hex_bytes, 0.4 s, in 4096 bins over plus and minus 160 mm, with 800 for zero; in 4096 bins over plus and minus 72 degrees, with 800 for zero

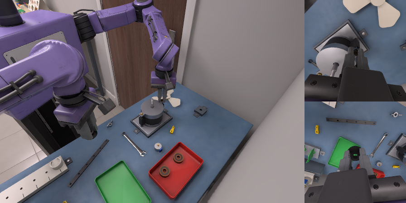R -170 357 262, 0 100 1, 20 -1 98, 20. L 48 445 500, 0 100 0, 100 0 -4, 9. Base. Camera 544, 1 68 73, 100 -1 0

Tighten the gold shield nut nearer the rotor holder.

800800800800800800FFF7FF7F88018017FF807C9F800800800
